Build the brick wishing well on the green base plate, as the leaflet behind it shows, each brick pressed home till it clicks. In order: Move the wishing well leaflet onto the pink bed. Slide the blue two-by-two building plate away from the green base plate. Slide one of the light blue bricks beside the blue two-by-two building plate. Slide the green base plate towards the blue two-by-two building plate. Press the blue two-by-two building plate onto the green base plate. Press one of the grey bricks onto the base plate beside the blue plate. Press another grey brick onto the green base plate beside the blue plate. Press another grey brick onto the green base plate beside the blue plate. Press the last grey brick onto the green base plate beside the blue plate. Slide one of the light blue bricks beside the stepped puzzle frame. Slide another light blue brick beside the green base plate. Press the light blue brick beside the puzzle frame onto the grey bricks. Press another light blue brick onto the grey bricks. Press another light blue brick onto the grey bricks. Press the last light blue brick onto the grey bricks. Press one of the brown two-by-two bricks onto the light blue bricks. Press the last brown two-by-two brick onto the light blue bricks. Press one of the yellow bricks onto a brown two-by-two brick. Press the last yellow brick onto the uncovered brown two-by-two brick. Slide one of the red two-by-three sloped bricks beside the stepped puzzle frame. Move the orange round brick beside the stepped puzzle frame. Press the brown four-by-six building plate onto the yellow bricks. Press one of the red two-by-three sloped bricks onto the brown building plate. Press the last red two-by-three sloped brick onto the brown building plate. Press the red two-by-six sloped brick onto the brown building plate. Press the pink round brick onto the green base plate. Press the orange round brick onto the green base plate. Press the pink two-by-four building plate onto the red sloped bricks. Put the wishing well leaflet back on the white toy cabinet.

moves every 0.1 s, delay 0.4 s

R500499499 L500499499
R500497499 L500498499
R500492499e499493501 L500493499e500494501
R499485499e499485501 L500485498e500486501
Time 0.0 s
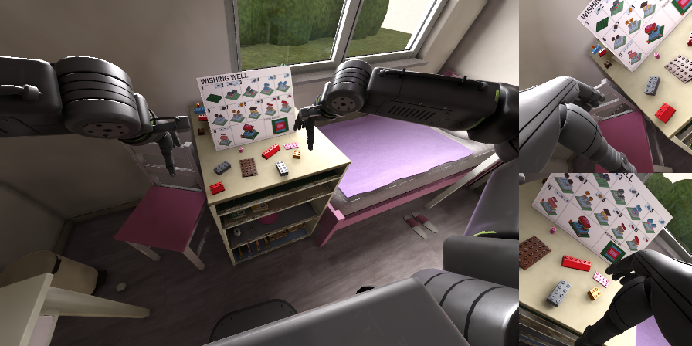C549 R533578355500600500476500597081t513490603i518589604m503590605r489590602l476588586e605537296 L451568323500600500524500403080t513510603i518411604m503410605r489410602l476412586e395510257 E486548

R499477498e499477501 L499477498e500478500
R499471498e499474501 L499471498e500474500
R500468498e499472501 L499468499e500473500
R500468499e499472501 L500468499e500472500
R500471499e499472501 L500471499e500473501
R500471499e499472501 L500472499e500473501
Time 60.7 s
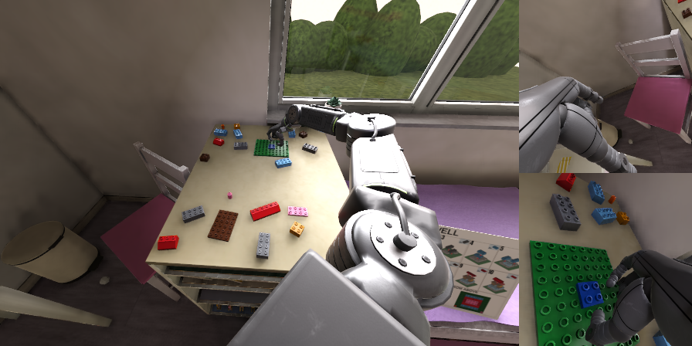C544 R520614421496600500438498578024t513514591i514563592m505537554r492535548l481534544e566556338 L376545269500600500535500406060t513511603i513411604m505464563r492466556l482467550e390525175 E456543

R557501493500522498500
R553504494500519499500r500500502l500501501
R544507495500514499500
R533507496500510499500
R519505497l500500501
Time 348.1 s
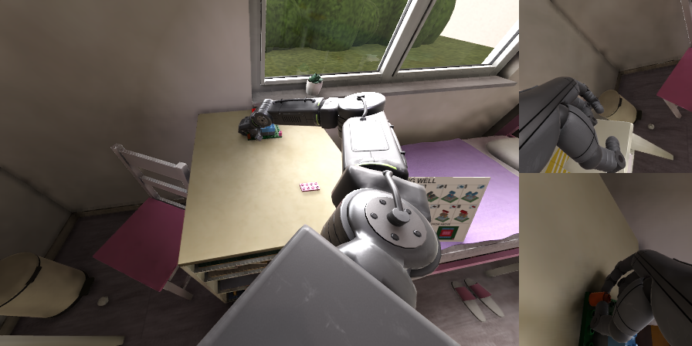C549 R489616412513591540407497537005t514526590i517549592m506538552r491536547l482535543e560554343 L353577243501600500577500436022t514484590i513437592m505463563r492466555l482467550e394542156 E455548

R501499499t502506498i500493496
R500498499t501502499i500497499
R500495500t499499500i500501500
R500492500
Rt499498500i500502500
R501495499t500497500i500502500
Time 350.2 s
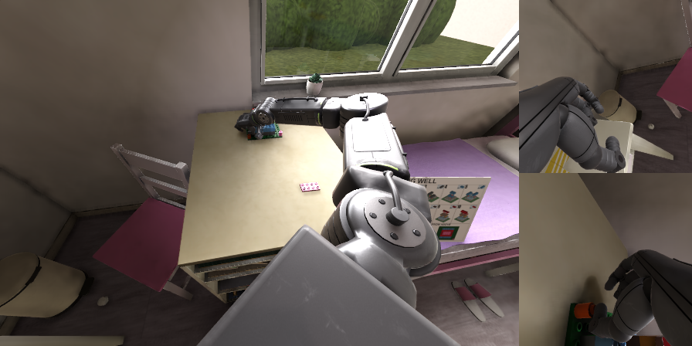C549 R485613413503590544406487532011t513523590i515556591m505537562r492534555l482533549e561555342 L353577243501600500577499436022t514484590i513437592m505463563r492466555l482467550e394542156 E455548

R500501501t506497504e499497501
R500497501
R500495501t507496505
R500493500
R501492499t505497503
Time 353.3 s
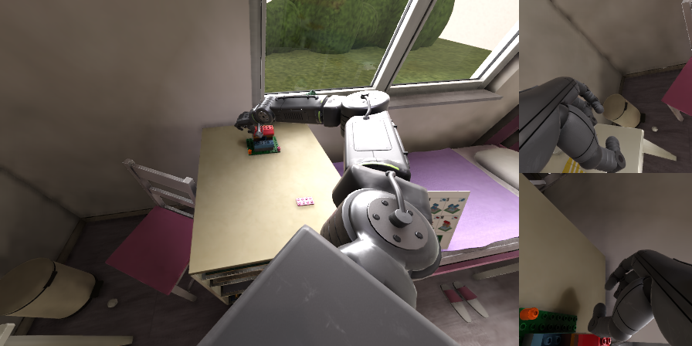C549 R485611413503590544406487532011t515523591i515556591m505537562r492534555l482532550e561553341 L353578243501600500577499436022t514484590i513437592m505463563r492466555l482467550e394542156 E455548

R541492452493482500500
R544495449492478499500
R544499448491475499500
R543501448490473498500
R543504448489471497500
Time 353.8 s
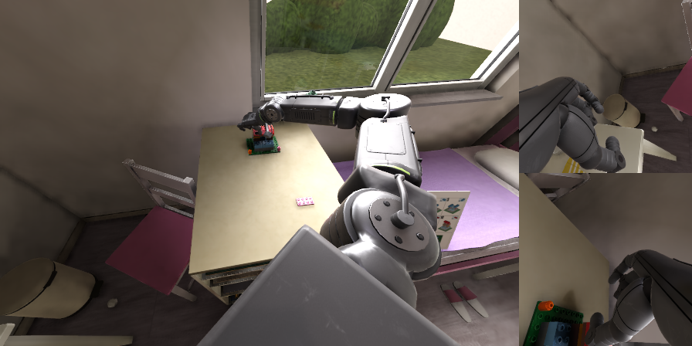C549 R493608404499591541404488524029t513511592i513569592m505537562r492534555l482532550e572553336 L353577243501600500577499436022t514484590i513437592m505463563r492466555l482467550e394542155 E455548

R543507448489470496500e522507475
R543511449490470495500
R542515449490470495500
R541520450491470494500
R540524451491471493500
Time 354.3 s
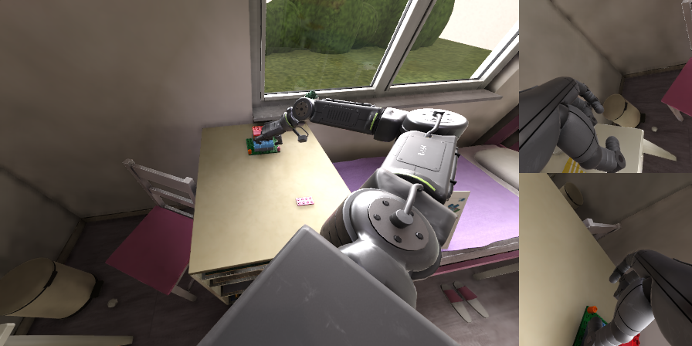C549 R510608382490596528401492491033t513508592i512570592m505537562r492534555l482532550e589555323 L353577243501600500577499436022t514484590i513437592m505463563r492466555l482467550e394542156 E455548

R538530453492472492500
R536535456493474492500
R533541460495477492500
R529544464496480493500
R522541472497485495500
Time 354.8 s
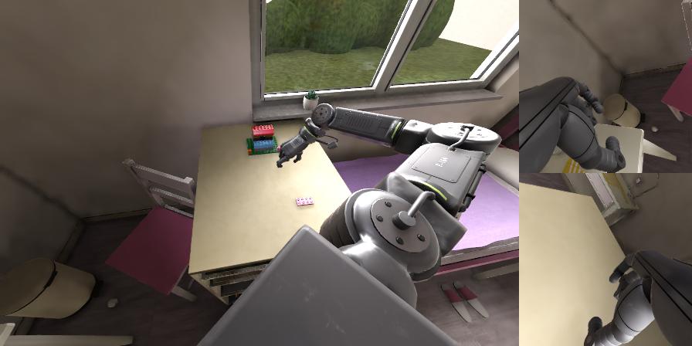C549 R528615360489599510413496450033t513508592i512570592m505537562r492534555l482532550e596557314 L353577243501600500577499436022t514484590i513437592m505463563r492466555l482467550e394542156 E455548

R515533481498489496500
R508521490
R504509495499497499500
hold
hold
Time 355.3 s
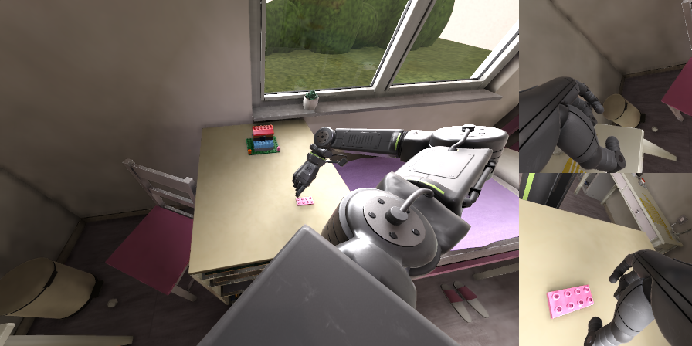C549 R541632344498600501434499425033t513508592i512570592m505537562r492534555l482532550e598556312 L353577243501600500577499436022t514484590i513437592m505463563r492466555l482467550e394542156 E455548

hold
R501506500t500503499i500497499
R501511500t500505499i500495499
R501512500
R500509499501500500500t501504500i501495500
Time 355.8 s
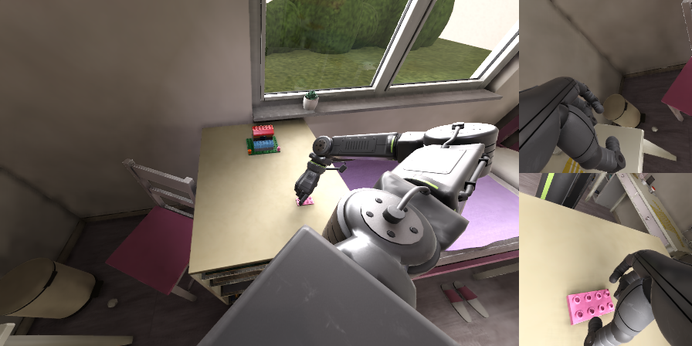C549 R543637341499600499438499421033t513508592i512570592m505537562r492534555l482532550e597556314 L353577243501600500577499436022t514484590i513437592m505463563r492466555l482467550e394542156 E455548

R500506499t501505500i501495500
Ri501495500
Ri500495500
Ri500495500
R501500499t500501500i501495500
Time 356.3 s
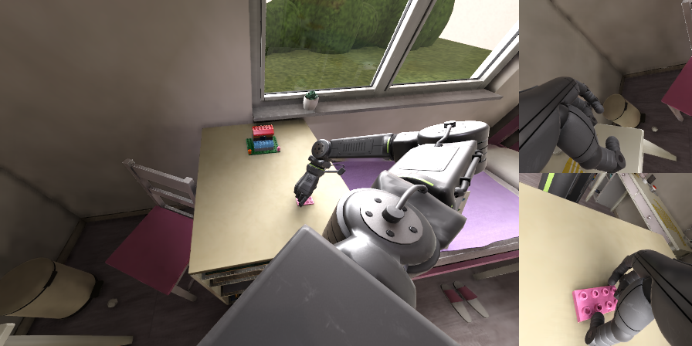C549 R544641341500600499438499421025t513513591i513564592m505537562r492534555l482532550e595556316 L353577243501600500577499436022t514484590i513437592m505463563r492466555l482467550e394542156 E455548

Rt500503500i501495500
Rt500502499i500498499
R500499500t500504498i500497498m500500498r500500498l501501498
R499490503500503500500m500500497l501500498
R497478507500508500500t500505499i501494499r500500497
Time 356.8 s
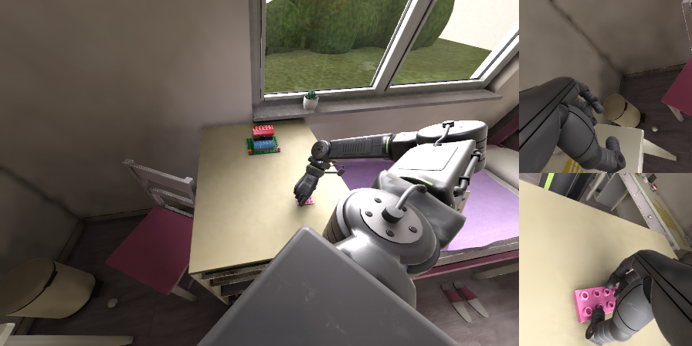C549 R544642341500600500438499421018t514517591i514557592m505537562r492534555l482532550e595556316 L353577243501600500577499436022t514484590i513437592m505463563r492466555l482467550e394542156 E455548

R493466515500518500500i501493498m500500497l500500498
R489458523500527500500
R487458529500534500500t500506498i501492497m500500497r500500498l500500498
R486463531500537500500
R486469532500538501500t501508497i502491496m500500497r500500498l500501498
R485474532500538501500
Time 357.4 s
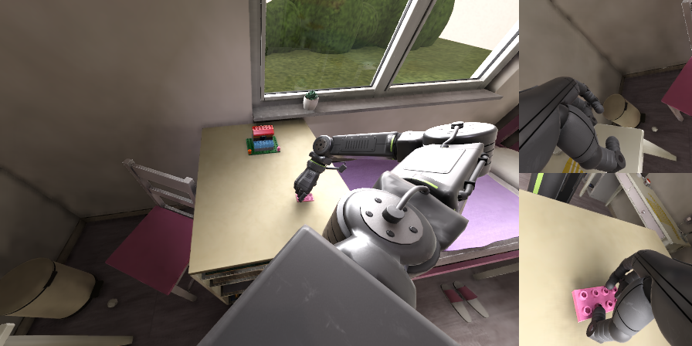C549 R543638343500600500434500425016t514519591i514558592m506537560r492534553l482533548e597556313 L353577243501600500577499436022t514484590i513437592m505463563r492466555l482467550e394542156 E455548

R485478531500538501500i502490496m500500498r500500498l501501498
R486481531501538500500
R486483530501538500500m500501498r500501498l500501499e499498500
R486485530501538500500
R486486531501538501500
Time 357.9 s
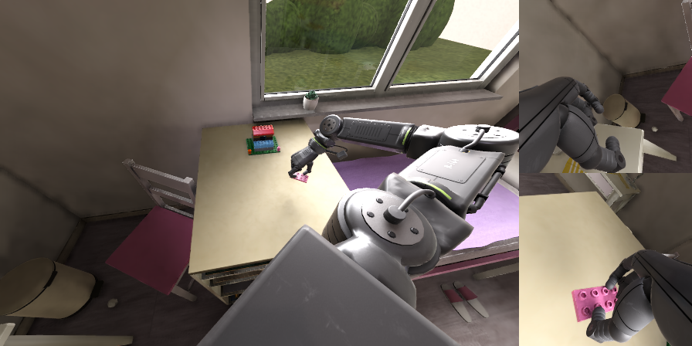C549 R536621357500600499404499472016t514519591i515558592m506537555r492534550l482534545e599555310 L353577243501600500577499436022t514484590i513437592m505463563r492466555l482467550e394542156 E455548

R485488531501538500500
R485490531501538500500
R485491530501538500500
R485492530501538500500r500501499l500500499
R485493531501538500500
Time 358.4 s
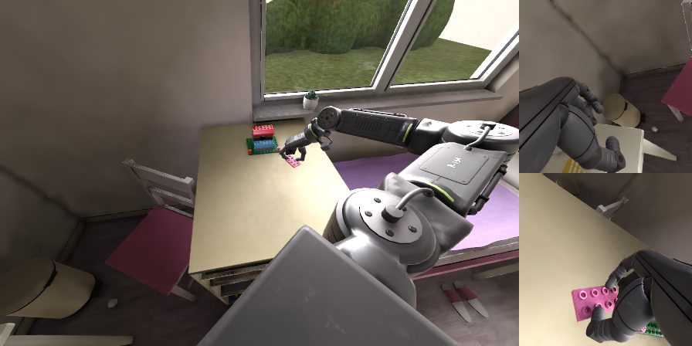C549 R531614370500600499403500523017t514519591i515558592m506538553r492535548l482535544e599553311 L353577243501600500577499436022t514484590i513437592m505463563r492466555l482467550e394542156 E455548

R485494532501538500500
R485495532501538500500
R485495533502538500500
R484496534502538499500
R483497535501539499500
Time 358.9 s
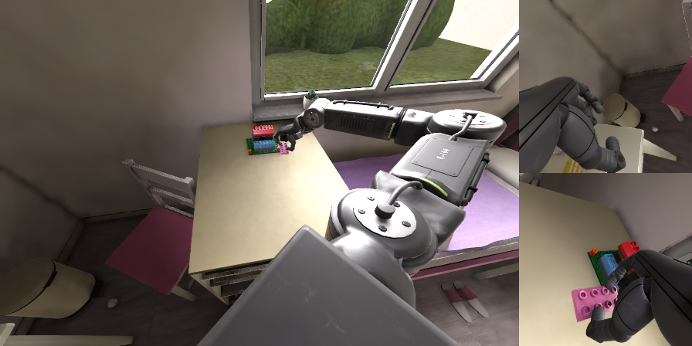C549 R524610385500600499435501576017t514519591i515558592m506538553r492535547l482535543e594552318 L353577243501600500577500436022t514484590i513437592m505463563r492466555l482467550e394542156 E455548

R483499537501539499500e453507535
R482501538501538499500e447505533
R481502540501538499500e438504533
R480504544501538499500
R479506546501537499500 L501500499
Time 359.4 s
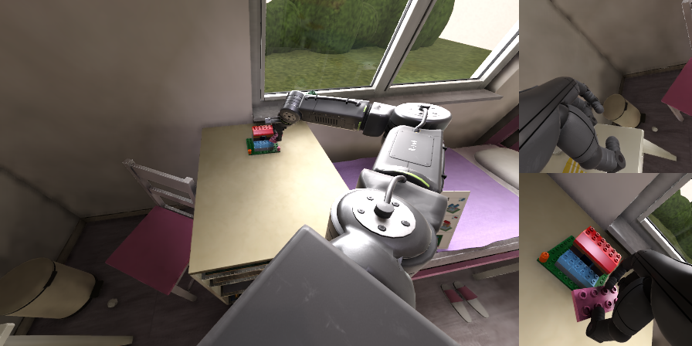C549 R518608398499600500480500598017t514519591i515558592m506538553r492536547l482535543e581554330 L353577243501600500577500436022t514484590i513437592m505463563r492466555l482467550e394542156 E455548

R480508541501531498500
R483509532501523498500
R490507519501514499500
hold
hold
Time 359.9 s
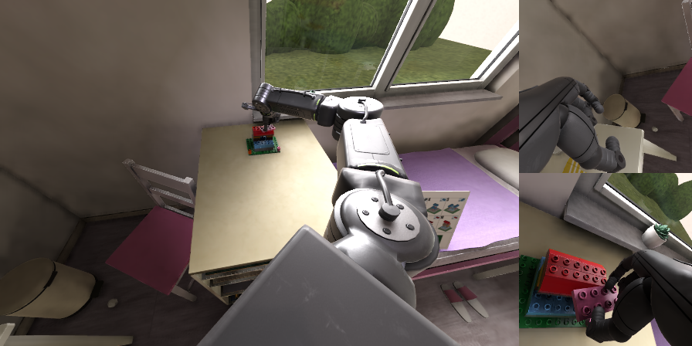C549 R509609418499600500541501591017t514519591i515558592m506538553r492536547l482535543e555557343 L353577243501600500577500436022t514484590i513437592m505463563r492466555l482467550e394542156 E455548

hold
hold
R501502499502500500500
R501503498503500501500
R502504498
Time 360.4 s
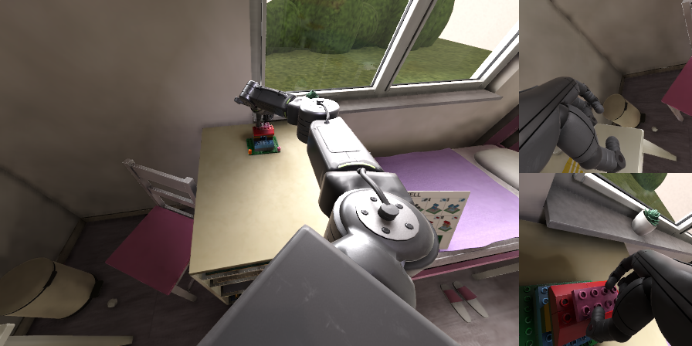C549 R505612427500600500560500580017t514519591i515558592m506538553r492536547l482535543e537559346 L354577243501600500577499436022t514484590i513437592m505463563r492466555l482467550e395542155 E455548

hold
R503501499
R502501499
R501501500
R499501500
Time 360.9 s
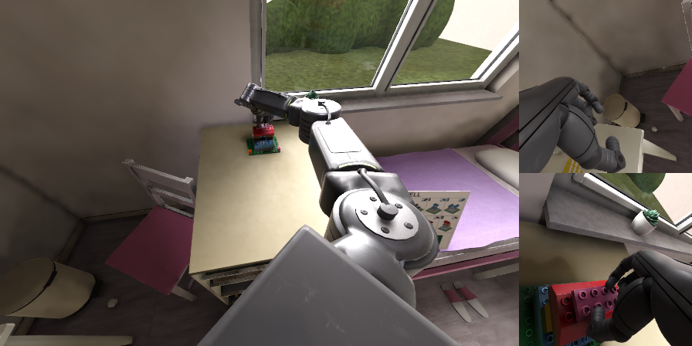C549 R505613426499600503560498580017t514519591i515558592m506538553r492536547l482535543e538560346 L353577243501600500577499436022t514484590i513437592m505463563r492466555l482467550e394542155 E455548

R499501499
R500502498
R501506498
R501511499
R501515499
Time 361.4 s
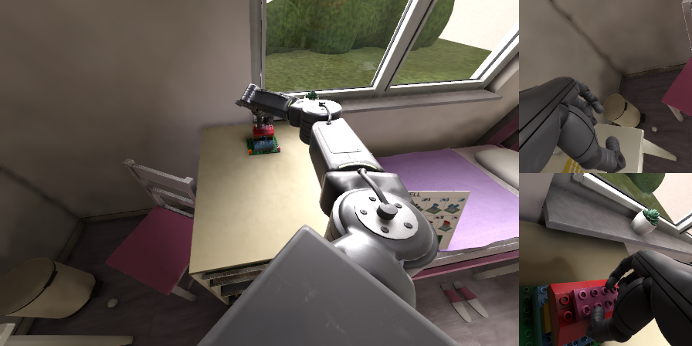C549 R505613427499600503560498580017t515519591i515558592m506538553r492536547l482535543e538560346 L353577243501600500577500436022t514484590i513437592m505463563r492466555l482467550e394542156 E455548

R501518500
R501516500
hold
R502509501
R502504501
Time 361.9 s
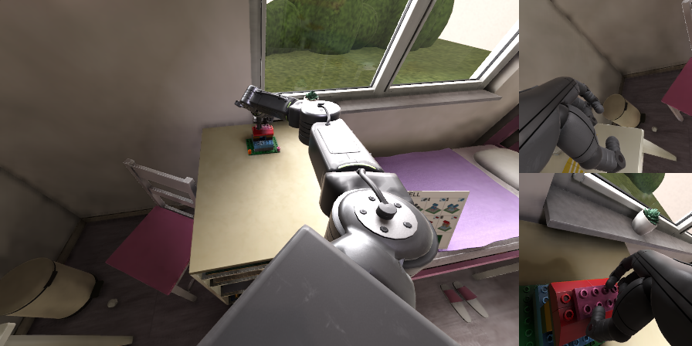C549 R505615427499600503560498580017t515519590i515559591m506538553r492536547l482535543e538561347 L353578243501600500577500436022t514484590i513437592m505463563r492466555l482467550e394542156 E455548

R502500501
R502499500
R501499499
R501499499
hold
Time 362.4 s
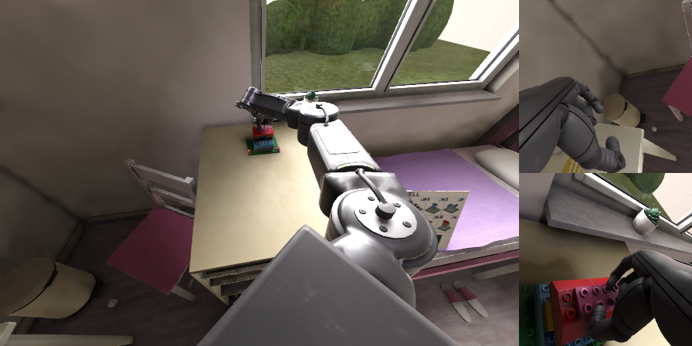C548 R505615428499600504560498580017t515519589i515559590m506538553r492536547l482535543e537562347 L353578243501600500577500436022t514484590i513437592m505463563r492466555l482467550e394542157 E455548

hold
R501499499t500507498i501492497 L493502495500501500500
R501496499500499500500t500502499i500497499 L486507491500502500500
R501488498500497500500t500499500i500501500 L482524489500505500500
R500479496499492501500t500498500i500502500 L484540489500507501500
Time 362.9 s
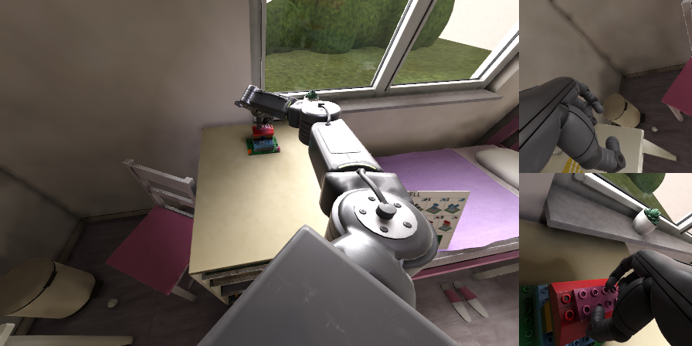C549 R505614427499600503560498580017t515519591i515558592m506538553r492536547l482535543e538561346 L353577243501600500577499436022t514484590i513437592m505463563r492466555l482467550e394542156 E455548

R498473494497483502500t499496500i499506500m500499502r500500501l500500501e520485499 L489545492500507501500
R497471493495475502500m500499505r500500503l500499503 L495539494500505501500e500504500
R497474491494469502500m500498506r500499503l501498505 L498524497
R496477490494467502500m500499506r500499505l500499503 L500511499
R495480490493467502500m500500505
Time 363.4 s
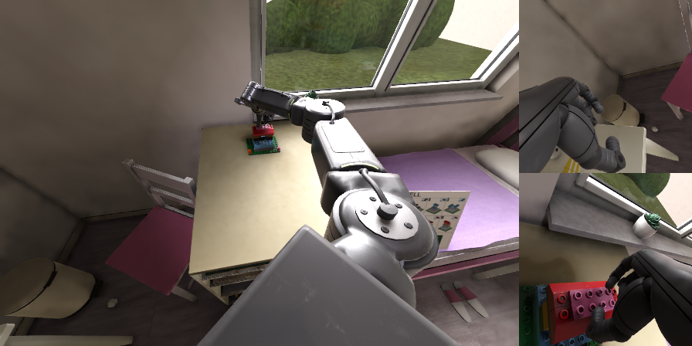C549 R505611426499600502557499582018t515518591i514558592m506538553r492536547l482535543e540560346 L348584240501600500574499433022t514484590i513437592m505463563r492466555l482467550e395544154 E455548

R494481489493467501500l500500501
R493483487493466500500r500500502
R492486486493466499500l500500501
R492488484493466498500r500500502l500500501
R491490482494467498500l500500501
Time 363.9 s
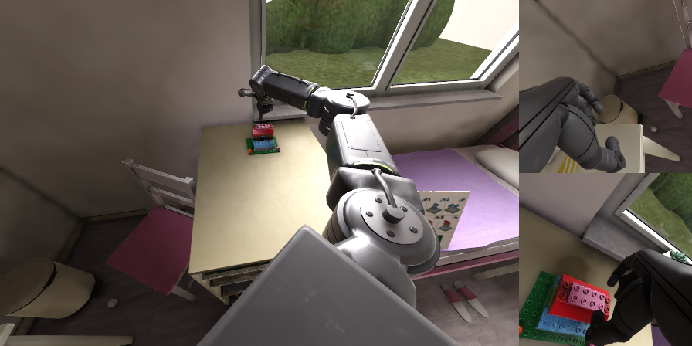C549 R503600422498600492513508599022t514515591i513563592m506536561r492534553l481533547e550554345 L346595239500600500571500429022t514484590i513437592m505463563r492466555l482467550e395545154 E455548

R489492480494467497500r500499501l501500502
R488495478494467497500
R488500477495470496500
R488504478496474497500
R492504485497483498500
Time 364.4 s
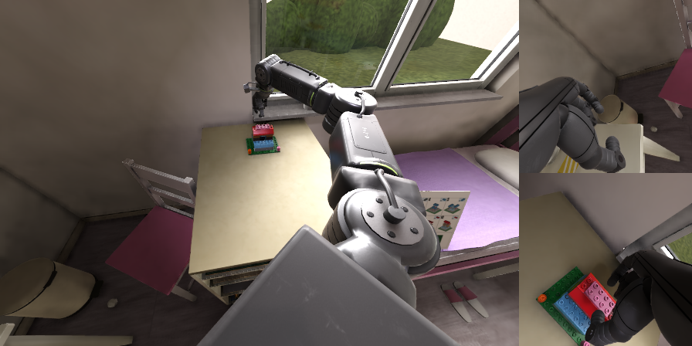C549 R499594416507598483464518591022t514515591i513563592m506536562r492534555l482533549e553553344 L346595239500600500571500429022t514484590i513437592m505463563r492466555l482467550e395545154 E455548

hold
R500500497
hold
hold
hold
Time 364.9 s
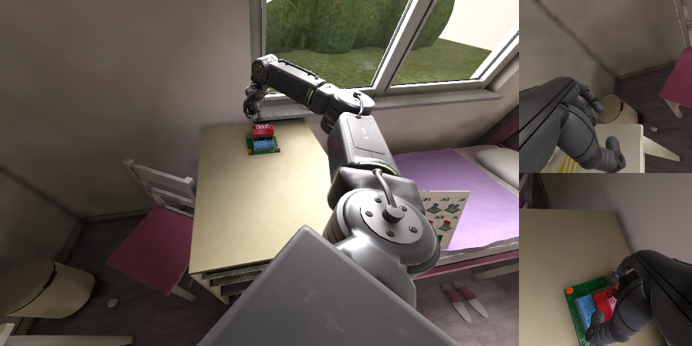C549 R495595408518597481434526570022t514515591i513563592m506536562r492533555l482533550e552554344 L346595239500600500571500429022t514484590i513437592m505463563r492466555l482467550e395545154 E455548

hold
hold
L500500499
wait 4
Rt500499503i500503504m499500504
Rt500493510i501511511m499504519
Rt502483512i503520512m499524537
Rt500479509i504520507m500546537
Rt500482503i505511502m500544522
Rt498490500m502532506
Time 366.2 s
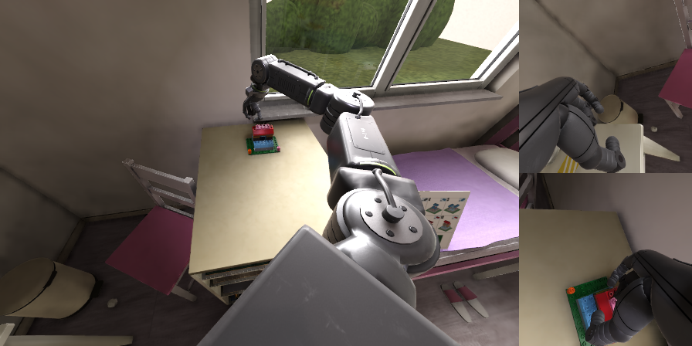C549 R495595407518596481433526570022t514515591i513563592m505536562r492533555l482533550e552554344 L346595239500600500571500429022t514484590i513437592m505463563r492466555l482467550e395545154 E455548

Ri503502500
hold
B500500499
B498497490
B495491473
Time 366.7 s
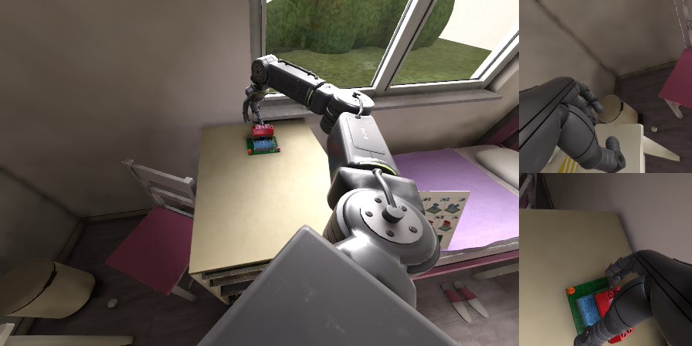C549 R495595407518596481433526570081t514491604i519587605m505583606r492533555l482533550e552554344 L346595239500600500571500429022t514484590i513437592m505463563r492466555l482467550e395545154 E455548

B491485455
B488481444
B487480439
B488481442
B491485452
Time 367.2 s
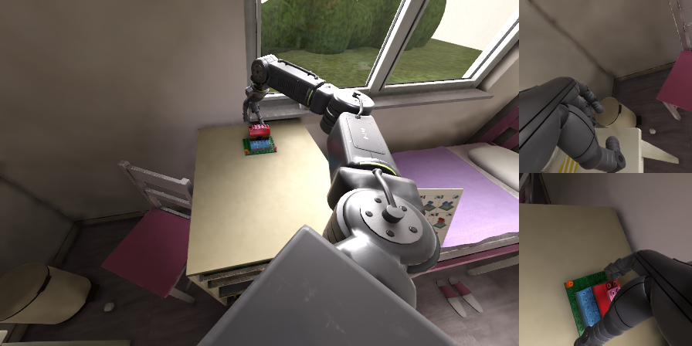C549 R495595407519596481433526570081t513490603i520589604m506589605r492533555l482533550e556554344 L347595239501600500571500429022t514484590i513437592m505463563r492466555l482467550e396545156 E455548

B494490469
B497495485
B499495487
B498490473
B495484454
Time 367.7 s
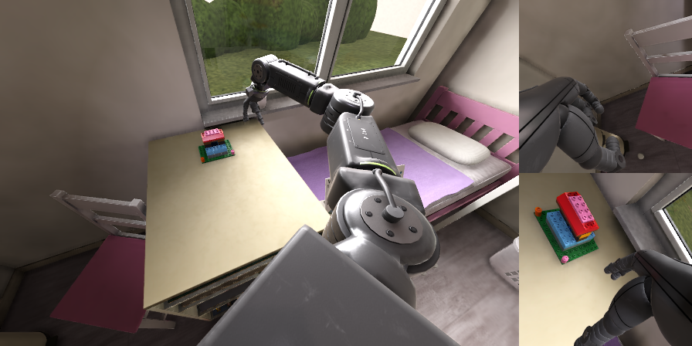C549 R494595407518597481433526570081t513490603i520589604m506589605r492533555l482533550e551554344 L346594239500600500571500429022t514484590i513437592m505463563r492466555l482467550e393545153 E455548

B493479442
B493477438
B494479443
B495483454
B497489470
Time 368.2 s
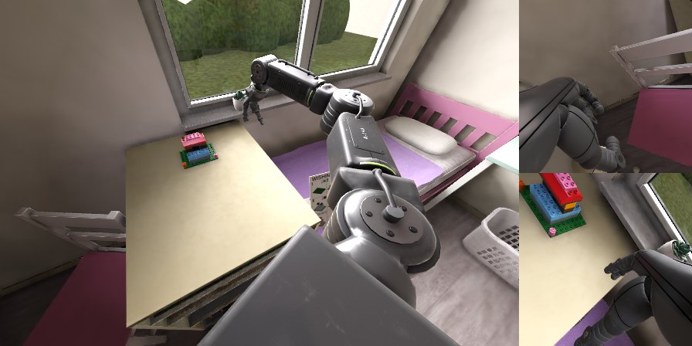C549 R495594408519596481433527570081t513490603i520589604m506589605r492533555l482533550e554554345 L347596239501600500571500429022t514484590i513437592m505463563r492466555l482467550e397545155 E455548

B499495486
B500495486
B500490471
B500483453
B500478442
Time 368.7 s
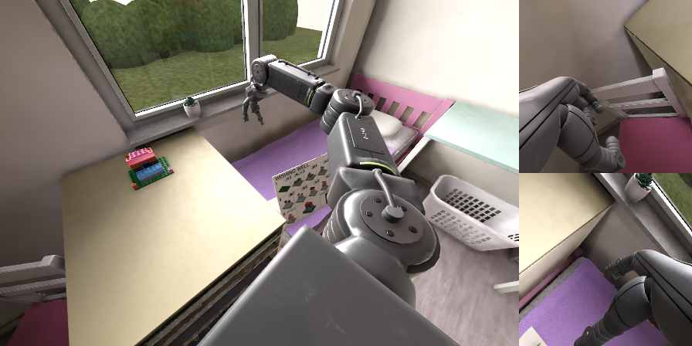C549 R494595407518597481433526570081t513490603i520589604m506589605r492533555l482533550e552554343 L346594239500600499571500429022t514484590i513437592m505463563r492466555l482467550e394545154 E455548

B500476439
B499478443
B499483455
B500490472
hold
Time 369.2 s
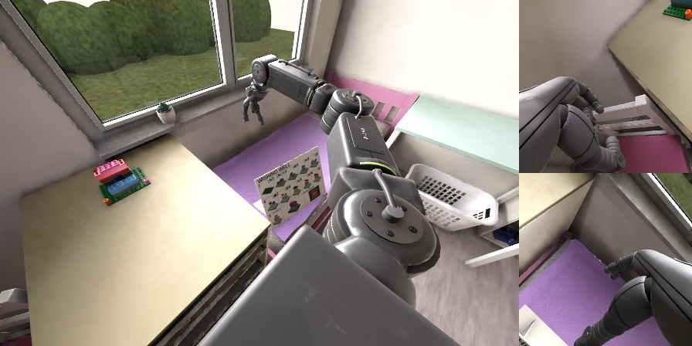C549 R495595408518596481433526570081t513490603i520589604m506589605r492533555l482533550e553554345 L347595239500600500571500429022t514484590i513437592m505463563r492466555l482467550e395545155 E455548

hold
hold
hold
hold
hold
